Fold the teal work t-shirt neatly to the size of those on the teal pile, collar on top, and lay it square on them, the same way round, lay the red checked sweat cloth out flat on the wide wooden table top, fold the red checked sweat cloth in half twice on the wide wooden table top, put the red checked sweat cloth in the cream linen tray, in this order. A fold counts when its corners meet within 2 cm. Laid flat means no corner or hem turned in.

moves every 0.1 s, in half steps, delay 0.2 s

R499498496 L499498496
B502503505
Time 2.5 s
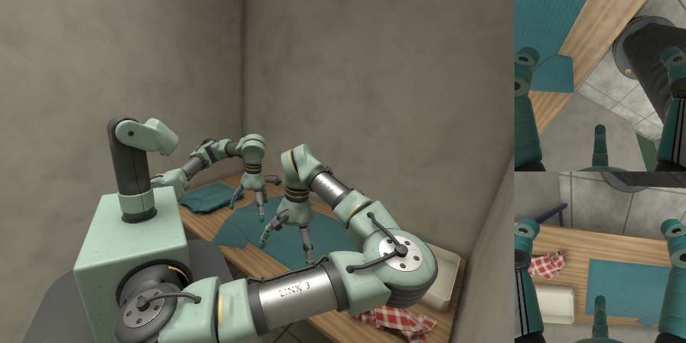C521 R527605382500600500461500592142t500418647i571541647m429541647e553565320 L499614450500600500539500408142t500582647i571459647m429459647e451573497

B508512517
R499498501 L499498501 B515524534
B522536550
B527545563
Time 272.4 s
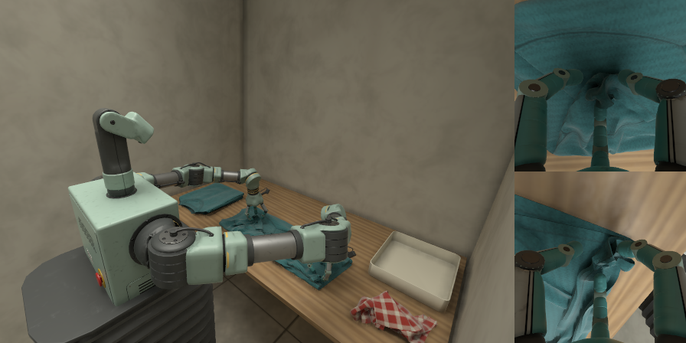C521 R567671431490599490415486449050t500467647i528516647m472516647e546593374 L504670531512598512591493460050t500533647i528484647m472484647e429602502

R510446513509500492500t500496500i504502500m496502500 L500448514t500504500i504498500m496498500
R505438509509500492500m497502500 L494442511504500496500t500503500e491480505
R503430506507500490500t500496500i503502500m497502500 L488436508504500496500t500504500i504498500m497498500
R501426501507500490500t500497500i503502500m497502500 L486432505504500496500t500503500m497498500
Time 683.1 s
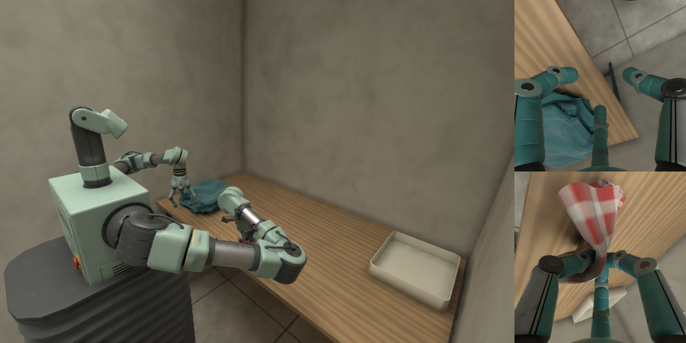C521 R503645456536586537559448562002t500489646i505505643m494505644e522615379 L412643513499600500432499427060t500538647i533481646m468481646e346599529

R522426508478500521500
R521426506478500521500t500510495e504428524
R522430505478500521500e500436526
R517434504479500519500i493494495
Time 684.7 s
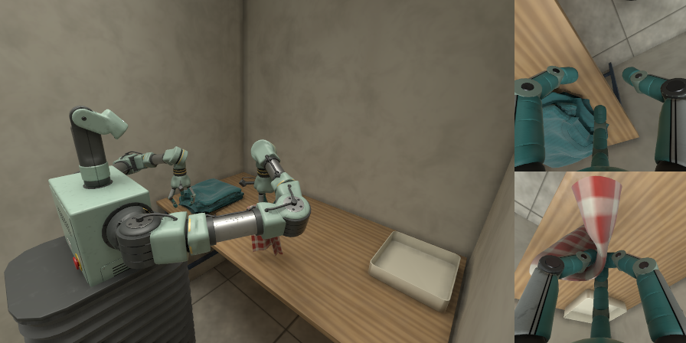C521 R515617457509599510554487583002t500489646i505505644m494505644e525583387 L412643513500600500432500427060t500538647i533481646m468481646e346599529

R534472487494456498500e501484493
R534474487494456498500e501488493
R535478485495456496500e501488493
R537478486495456496500e500486490
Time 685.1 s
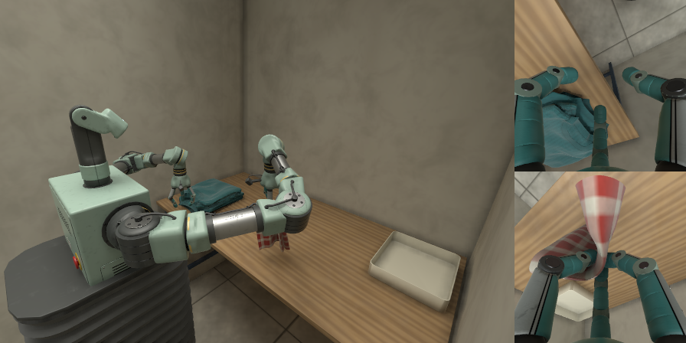C521 R520612455508599508532489594002t500489646i505505643m494505644e525579386 L412643513500600500432500427060t500538647i533481646m468481646e346599529

R535480485495456496500e500486490
R535482485497456497500e500486490
R537484483497458497500e501490493
R539486483497458495500e501498496
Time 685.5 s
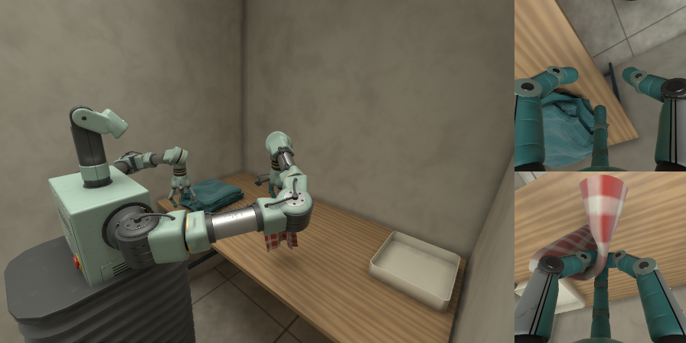C521 R527610453508599508506492599002t500489646i505505643m494505644e525577383 L412643513499600500432499427060t500538647i533481646m468481646e346599529

R539490483497456495500e501498496
R539490483497456495500e501498496
R538492482498456496500
R539492480498456496500
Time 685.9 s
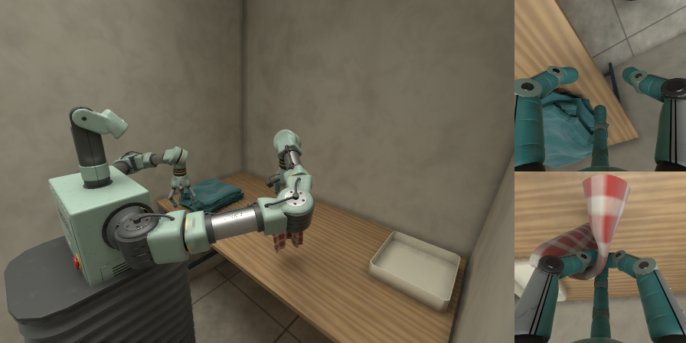C521 R533608451508599508481494598002t500489646i505505643m494505644e525575381 L412643513500600500432500427060t500538647i533481646m468481646e346599529

R539496480497456495500e502508491
R540498479497456495500
R541498482498458493500
R541498482498458493500
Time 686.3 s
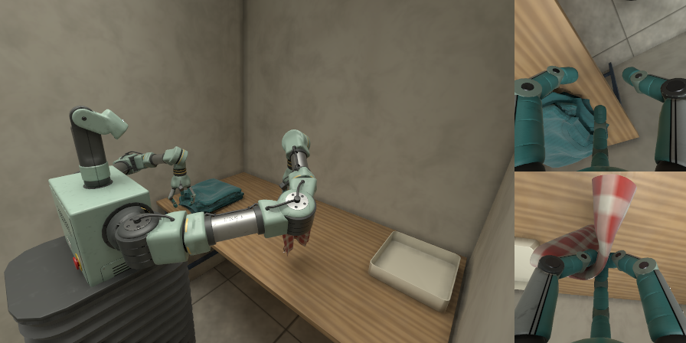C521 R540607448508599508457496590002t500489646i505505643m494505644e526576379 L412643513499600500432500427060t500538647i533481646m468481646e346599529

R539500480498456493500e503510497
R540500479498456493500
R540500479499456492500
R540500479499456492500
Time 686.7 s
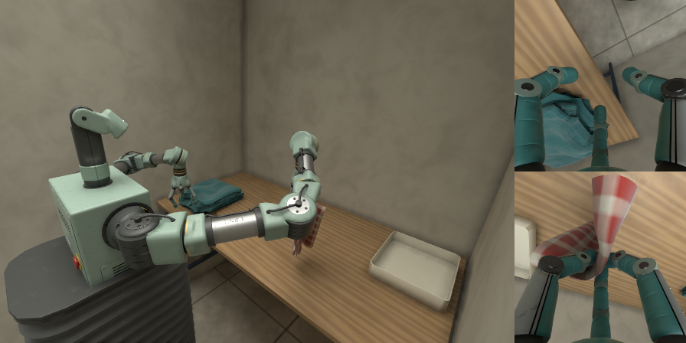C521 R547607445509599509435499576002t500489646i505505643m494505644e526578377 L412643513499600500432499427060t500538647i533481646m468481646e346599529

R539500480498456490500e501514498
R539500480498458490500e501512498
R539498480498458490500
R539498480498458490500
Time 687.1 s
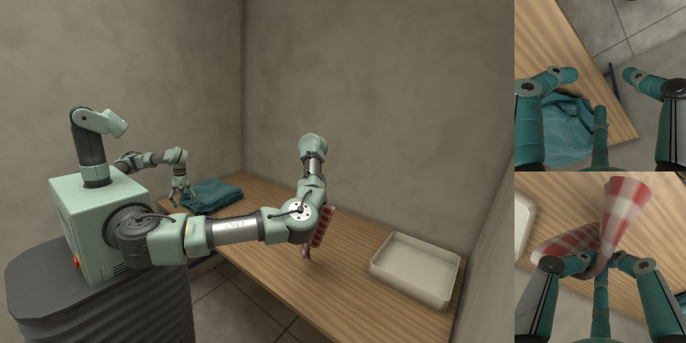C521 R555608442512599511418503557002t500489646i505505643m494505644e527580375 L412643513499600500432500427060t500538647i533481646m468481646e346599529

R539498480498456490500
R539498480497456487500
R539498480497456487500e502510501
R539498480497458487500
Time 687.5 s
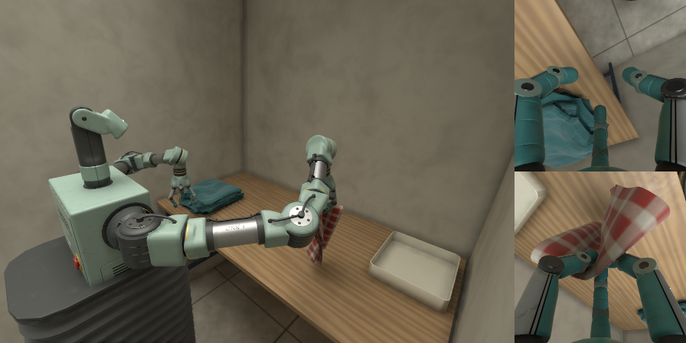C521 R562608439514598512407509535002t500489646i505505643m493505644e527582375 L412643513499600500432500427060t500538647i533481646m468481646e346599529

R539498480497458487500
R538498482499458486500
R538498482497458485500
R538496482497458485500
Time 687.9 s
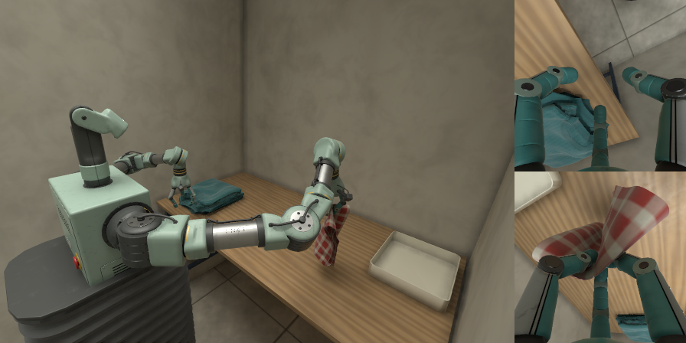C521 R569608436517597515402516511002t500489646i505505643m493505644e527584373 L412643513499600500432500427060t500538647i533481646m468481646e346599529

R536496481497458485500
R536496481495458483500
R536496481495458483500
R536496481494458482500
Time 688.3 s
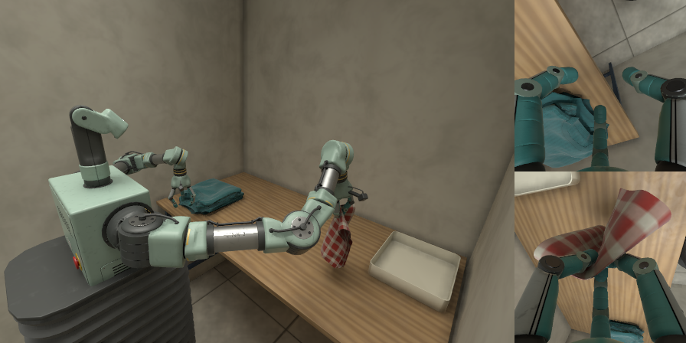C521 R576608433521596518404524486002t500489646i505505643m493505644e527588373 L412643513499600500432499427060t500538647i533481646m468481646e346599529

R535496482495458483500
R534496484495460483500
R531496484495464483500
R527496486495470483500
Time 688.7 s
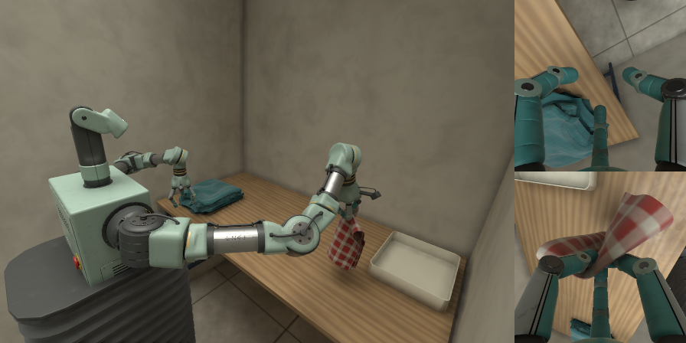C521 R582608430526594521413532463002t500489646i505505643m493505644e527590374 L412643513499600500432500427060t500538647i533481646m468481646e346599529

R520496488496476486500
R515496491498482490500
R509496492498486493500
R504496495
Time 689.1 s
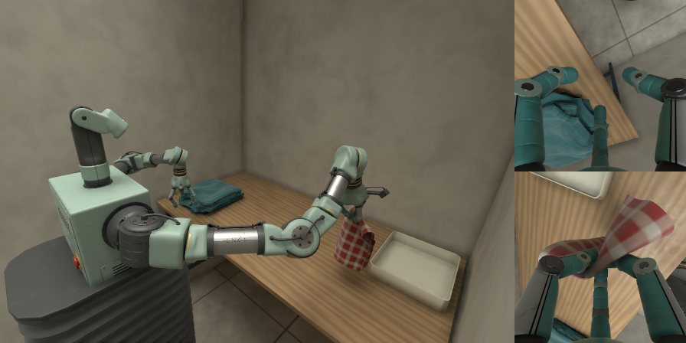C521 R587608428530593523424537447002t500489646i505505643m493505644e527592373 L412643513499600500432500427060t500538647i533481646m468481646e346599529

hold
hold
hold
hold
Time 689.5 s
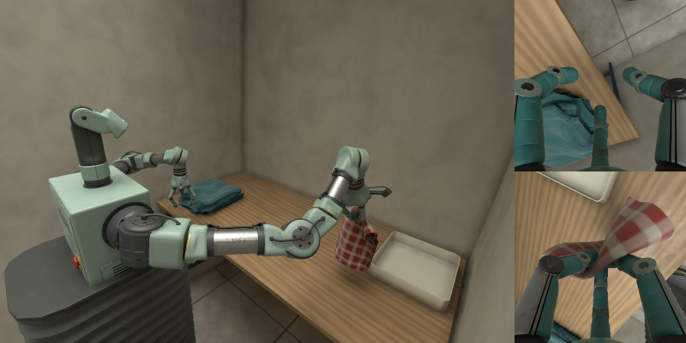C521 R589608427530592524427538443002t500489646i505505643m493505644e527592373 L412643513499600500432500427060t500538647i533481646m468481646e346599529

hold
hold
R494496498
hold
R494496498
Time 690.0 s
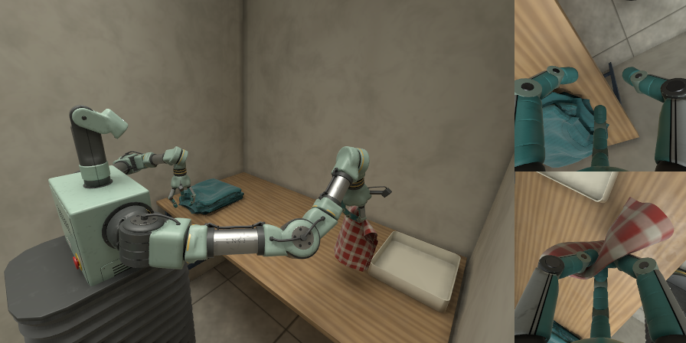C521 R589608427530592524427539444002t500489646i505505643m493505644e527592373 L412643513499600500432499427060t500538647i533481646m468481646e346599529

hold
hold
hold
hold
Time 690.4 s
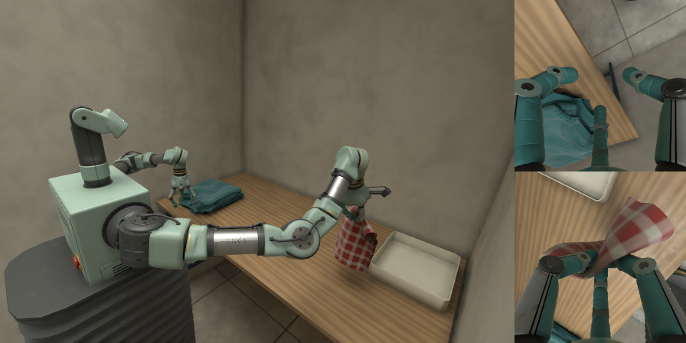C521 R588608427530592524427539443002t500489646i505505643m493505644e527592373 L412643513499600500432499427060t500538647i533481646m468481646e346599529

hold
B501499500
B505493503
B511483506
B518472510
B525462512
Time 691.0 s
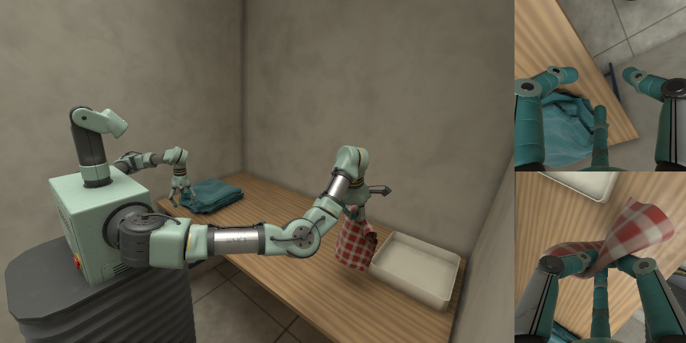C521 R589607428531592524427539443002t500489646i505505643m493505644e528592373 L413643513500600500432500427060t500538647i533481646m468481646e346599528

B531454515
B535448518
R498498499500498500500 B537444520
B539442520
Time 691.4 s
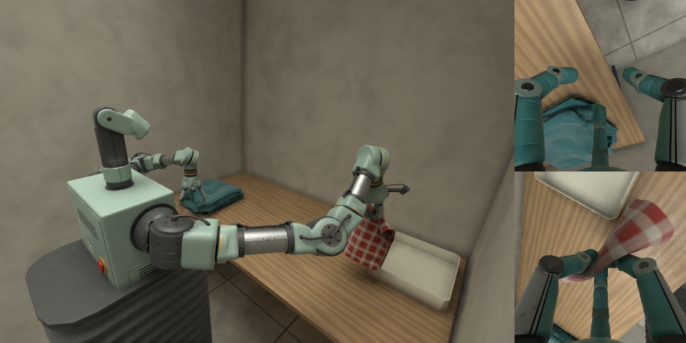C521 R608608432529592525429539441002t500489646i505505643m493505644e545592375 L428643510499600500435499424060t500538647i533481646m468481646e359599524

B539442519
B537445519
B534449518
B530455516
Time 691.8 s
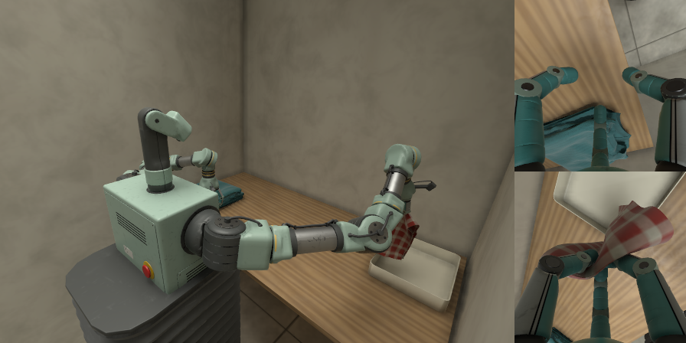C521 R633608440528592527433539436002t500489646i505505643m493505644e574592379 L449643508499600500439499421060t500538647i533481646m468481646e379599518

B525462513
B519472509
B512482506
hold
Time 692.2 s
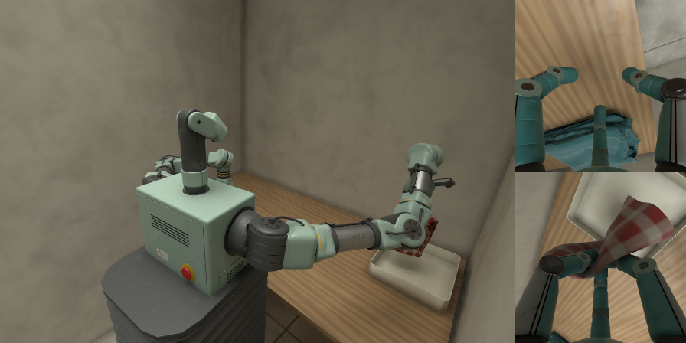C521 R652608447526592528436538433002t500489646i505505643m493505644e596592384 L466643506499600500442499418060t500538647i533481646m468481646e395599513

hold
hold
hold
hold
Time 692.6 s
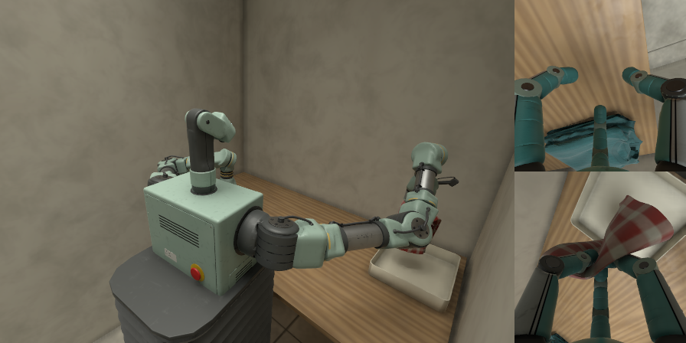C521 R654608448527592528437539433002t500489646i505505643m493505644e602592385 L467643506500600500443500418060t500538647i533481646m468481646e399599513

R504502499
hold
hold
hold
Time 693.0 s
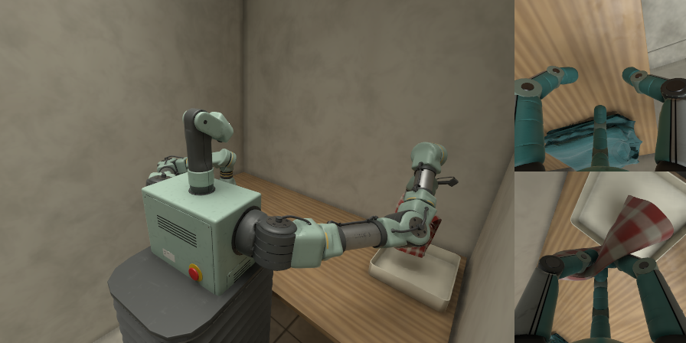C521 R655608448526592528436538433002t500489646i505505643m493505644e602592385 L468643507499600500443499418060t500538647i533481646m468481646e399599513

hold
hold
hold
hold
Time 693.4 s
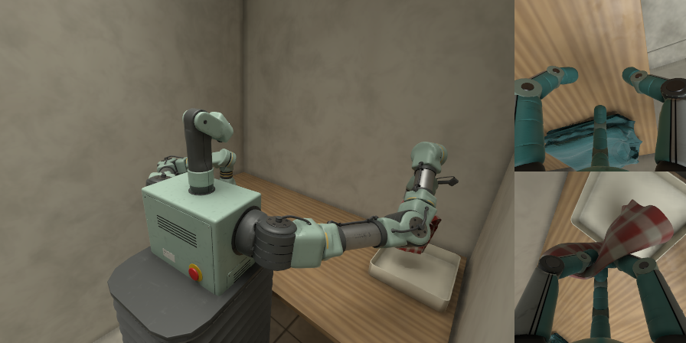C521 R654608448527592528437539433002t500489646i505505643m493505644e602592385 L467643506500600500443500418060t500538647i533481646m468481646e399599513

hold
hold
hold
hold
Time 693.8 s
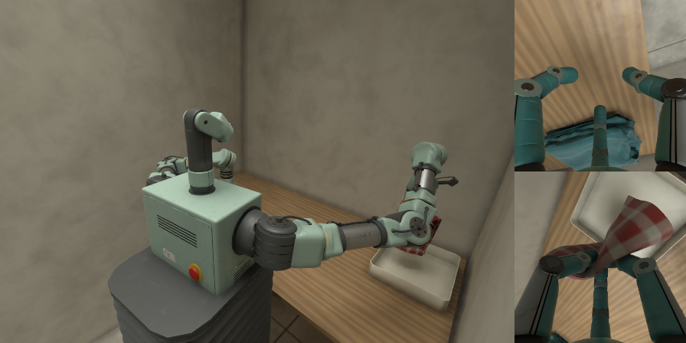C521 R654608448527592528437539433002t500489646i505505643m493505644e602592385 L468643507499600500443499418060t500538647i533481646m468481646e399599513

hold
hold
hold
hold
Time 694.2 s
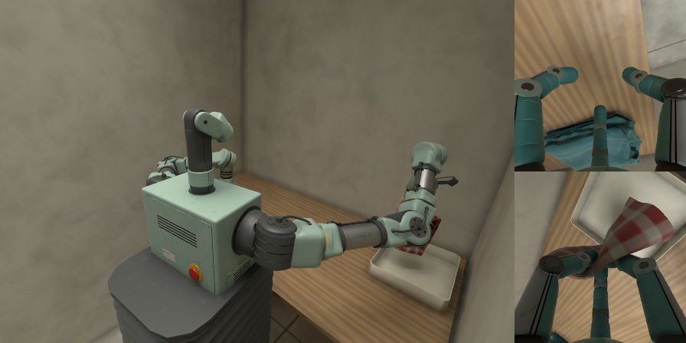C521 R654608448527592528437539433002t500489646i505505643m493505644e602592385 L468643506499600500443499418060t500538647i533481646m468481646e399599513

hold
hold
hold
hold
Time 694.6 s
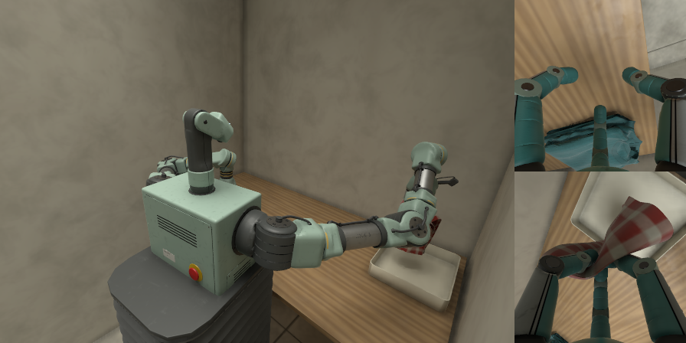C521 R654608448527592528437539433002t500489646i505505643m493505644e602592385 L468643507499600500443499418060t500538647i533481646m468481646e399599513

hold
hold
hold
hold
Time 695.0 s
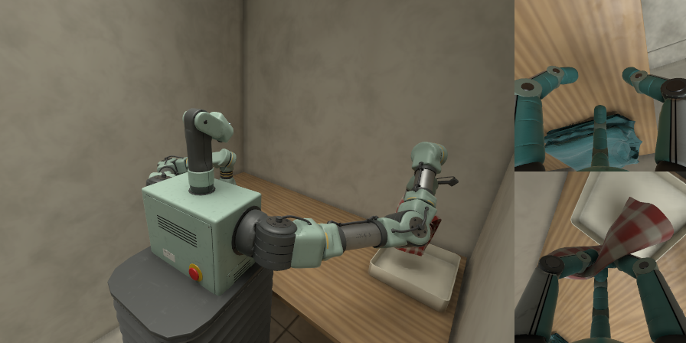C521 R654608448527592528437539433002t500489646i505505643m493505644e602592385 L468643507499600500443499418060t500538647i533481646m468481646e399599513

hold
hold
hold
hold
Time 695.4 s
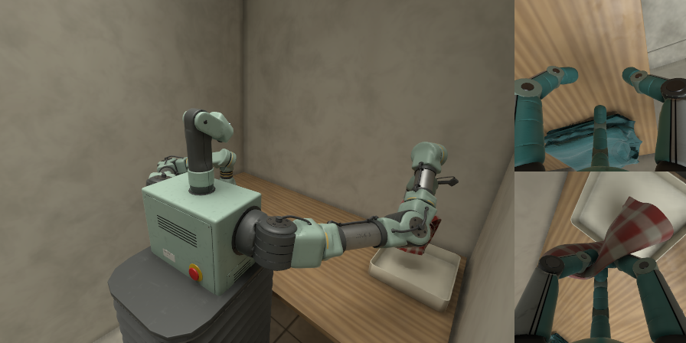C521 R654608448527592528437539433002t500489646i505505643m493505644e602592385 L468643507499600500443499418060t500538647i533481646m468481646e399599513

hold
hold
hold
hold
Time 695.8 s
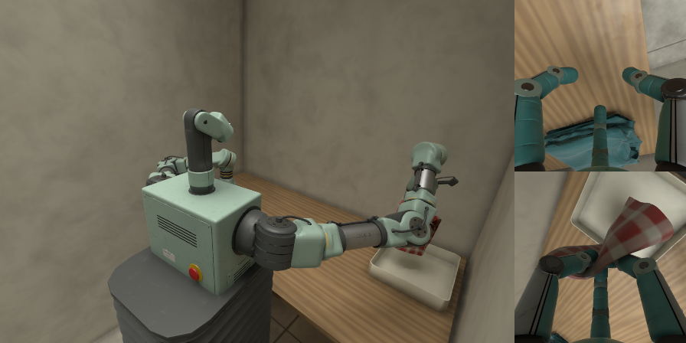C521 R654608448527592528437539433002t500489646i505505643m493505644e602592385 L468643507499600500443499418060t500538647i533481646m468481646e399599513

hold
hold
hold
hold
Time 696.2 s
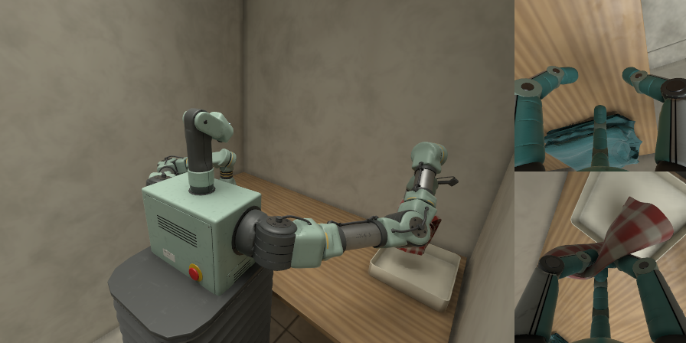C521 R654608448527592528437539433002t500489646i505505643m493505644e602592385 L468643507499600500443499418060t500538647i533481646m468481646e399599513

hold
hold
R503496500501500499500
R508496503503500497500
R517498509504500496500
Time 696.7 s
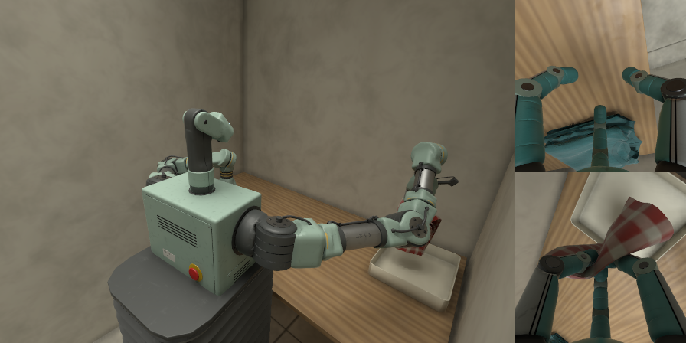C521 R654608448527592528437539433002t500489646i505505643m493505644e602592385 L468643507499600500443499418060t500538647i533481646m468481646e399599513

R522500512506500495500
R530502515507500493500
R535502517509500492500
R536506519510500491500
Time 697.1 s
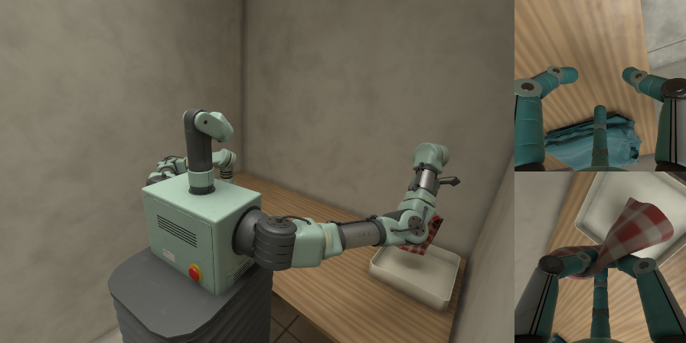C521 R658608450528591530437541434002t500489646i505505643m493505644e601592387 L468643507499600500443500418060t500538647i533481646m468481646e399599513

R535508517510500491500
R532510517510500491500
R530512515510500491500
R526516514509500489500
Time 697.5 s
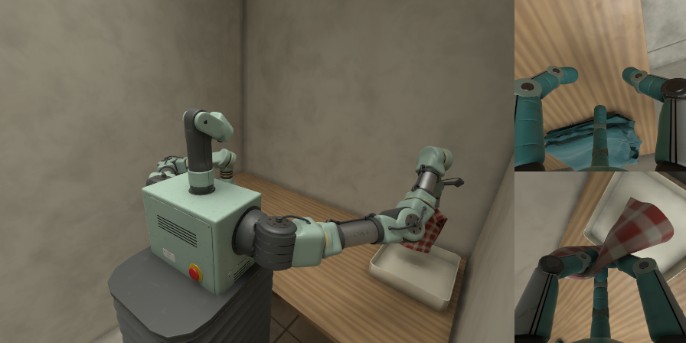C521 R665610453533588535439548436002t500489646i505505643m493505644e601591389 L468643507499600500443500418060t500538647i533481646m468481646e399599513

R525518512509500489500
R522522512510502491500
R521524511510502491500
R519526509510500491500
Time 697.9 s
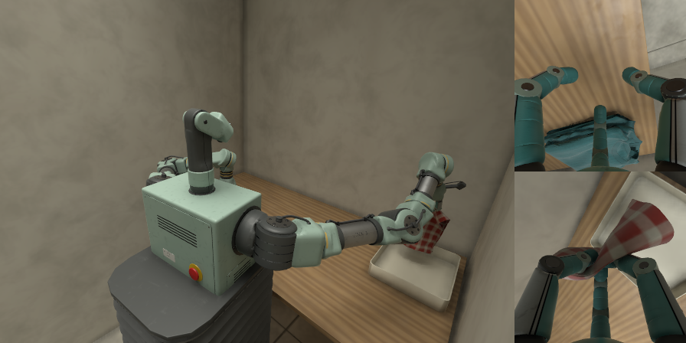C521 R670613456537584539442554439002t500489646i505505643m493505644e600593390 L468643507499600500443500418060t500538647i533481646m468481646e399599513

R517528509510500491500
R514526506509500492500
R510524505507500493500
R506518503506500495500
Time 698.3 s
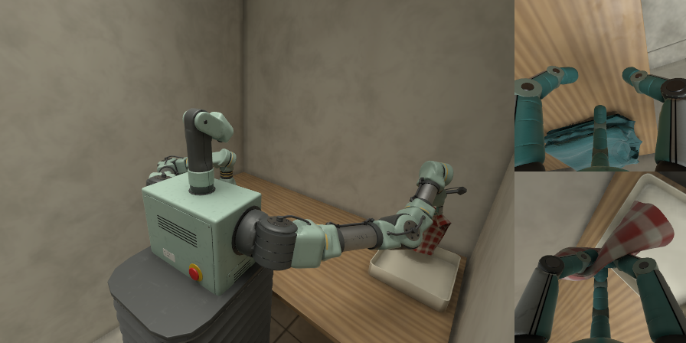C521 R674617458542580544445560442002t500489646i505505643m493505644e600597389 L468643507499600500443500418060t500538647i533481646m468481646e399599513

R503514503506500495500
R499508501
hold
R496498498
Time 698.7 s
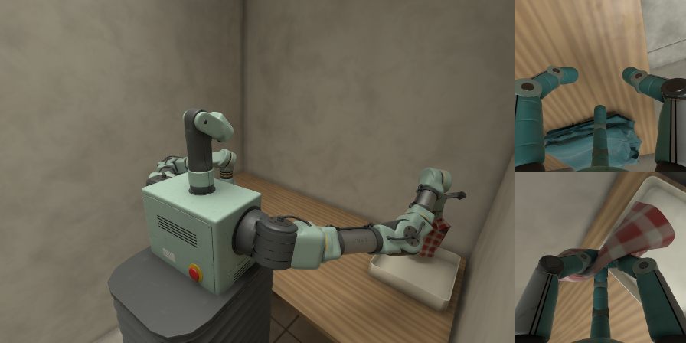C521 R676621459544577546447564444002t500489646i505505643m493505644e600600387 L468643507499600500443499418060t500538647i533481646m468481646e399599513

hold
hold
hold
hold
